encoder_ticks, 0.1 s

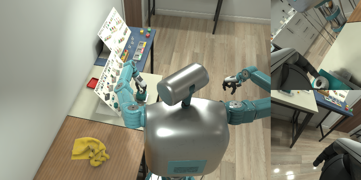R joints 76 84 -83 111 92 -56 -8, 390 -376 191, -21 -6 -98, 81 56 -21, 25, tips 15 19 124, 15 75 126, 6 43 74. L joints 65 17 -54 34 87 -98 -116, 504 203 88, 0 0 -100, 61 79 0, 13, tips 16 -27 124, 16 -65 125, 7 -45 63. Torso joints 415. Base. Camera -577 187 1419, 64 3 -77, -1 -100 -6
2908,3002,1100,3313,3092,1410,1957,25,15,19,124,15,75,126,6,43,74,2789,2242,1428,2435,3038,928,724,13,16,-27,124,16,-65,125,7,-45,63,415,0,0,2048

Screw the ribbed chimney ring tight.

2908,3002,1100,3312,3092,1410,1956,24,15,19,124,15,74,125,6,43,74,2787,2244,1429,2441,3038,929,730,0,15,-30,124,16,-62,125,7,-44,63,415,0,0,2048
